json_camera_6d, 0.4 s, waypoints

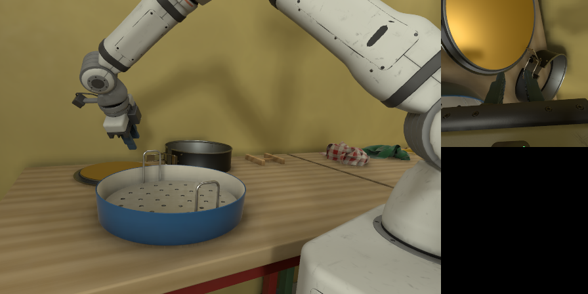R -242 -19 744, 6 62 78, 0 -78 62, 30. Camera 249, 6 -98 -18
{"arm": {"position": [-0.242, -0.019, 0.744], "rotation": [-0.998, 0.038, 0.052, 0.002, -0.784, 0.620], "gripper": 0.030}}

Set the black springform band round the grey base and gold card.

{"arm": {"position": [-0.130, -0.026, 0.800], "rotation": [-0.966, 0.101, -0.240, -0.257, -0.517, 0.817], "gripper": 0.030}}
